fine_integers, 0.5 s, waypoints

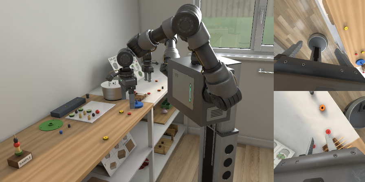R 19 -754 110, 0 0 -100, -20 98 0, 40. L 454 55 301, 0 0 -100, 0 -100 0, 110. Base. Camera 770 1078 743, -31 -88 -34, -94 35 -4
1903,-75443,11012,3229,-31229,-9,3961,45408,5532,30083,31414,15,-24,11000,0,0,0

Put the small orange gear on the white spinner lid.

-7780,-73983,6550,3214,-31204,-11,3961,45389,5514,30094,31416,14,-6,11000,-8,0,-5
